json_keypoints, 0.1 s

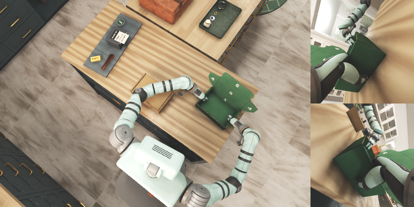R 562 -202 34, 35 19 -92, 16 95 26, 15, tips 12 28 103, 18 54 105, 4 56 105. L 585 26 21, 28 -27 -92, 7 96 -26, 6, tips 10 -31 103, 17 -49 104, 4 -51 104. Base. Camera 76 -33 1444, 20 20 -96, 60 -80 -4
{"right": {"points": [520.6, -225.3, 144.1, 559.6, -218.7, 29.5, 565.0, -185.7, 38.5], "thumb": [12.4, 27.9, 103.0], "index": [18.0, 54.3, 104.5], "middle": [4.0, 55.8, 104.6]}, "left": {"points": [551.5, 58.8, 131.3, 586.4, 38.7, 17.6, 584.5, 13.8, 24.3], "thumb": [9.7, -31.3, 103.0], "index": [17.5, -48.7, 104.2], "middle": [4.0, -50.7, 104.4]}, "base": [0.0, 0.0, 0.000]}

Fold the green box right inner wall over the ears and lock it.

{"right": {"points": [521.5, -226.6, 144.0, 561.7, -212.6, 31.3, 564.8, -193.6, 36.6], "thumb": [15.1, 52.9, 92.6], "index": [16.6, 34.1, 96.7], "middle": [4.0, 43.8, 99.7]}, "left": {"points": [551.4, 58.8, 124.0, 586.9, 36.0, 11.2, 585.3, 16.7, 16.4], "thumb": [12.6, -38.3, 100.9], "index": [17.0, -44.5, 102.4], "middle": [3.2, -48.3, 103.6]}}
